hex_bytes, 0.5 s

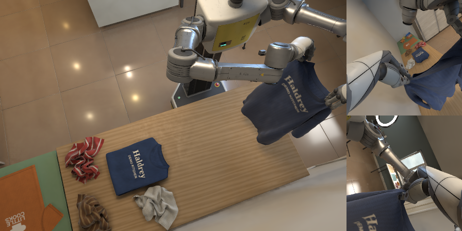R 533 902 570, 57 82 -7, 56 -33 76, 0, tips 17 41 135, 24 55 136, 7 53 136, -11 51 132. L 606 903 376, -8 100 -3, 94 9 34, 0, tips 17 -41 135, 26 -54 136, 7 -54 136, -11 -51 132. Base. Camera 2459, 0 94 33, 100 0 0

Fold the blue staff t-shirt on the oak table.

8028017FE800800800FFF8008008008008008008008008008008008008037FF7FF800800800FE8800800800800800800800800800800800800800800800
